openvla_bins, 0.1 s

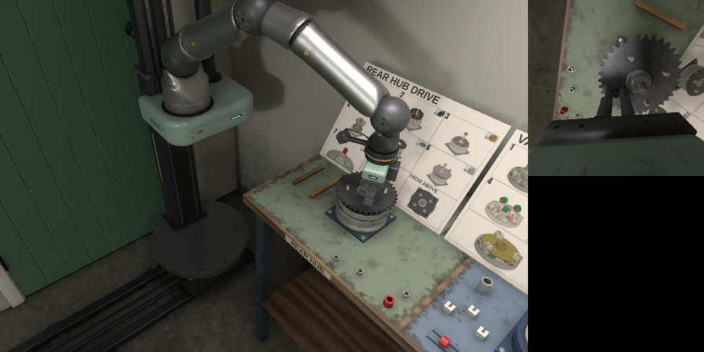R 248 51 938, -1 76 64, 41 -59 70, 13. Base. Camera 1559, 1 -76 -65

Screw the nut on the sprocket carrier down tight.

128 128 128 128 128 128 16 128 128 128
